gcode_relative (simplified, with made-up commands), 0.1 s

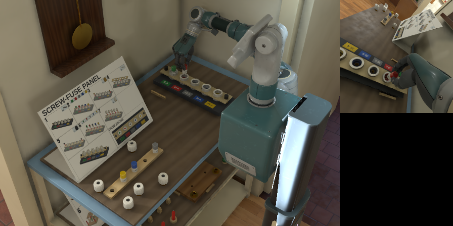R 594 -377 127, 0 0 -100, 9 100 0, 13, tips 14 31 125, 24 60 126, 6 60 125, -10 43 56, -22 41 51. Base. Camera -354 931 1309, 46 -58 -67, -79 -62 0

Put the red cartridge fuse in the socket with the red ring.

G91 G1 X0.2 Y1.5 Z-6.4 A0.0 B0.0 C0.0 S0.0
M100 (thumb) -0.3 -2.5 1.0
M100 (index) 0.5 1.7 0.9
M100 (middle) 0.1 1.1 0.5
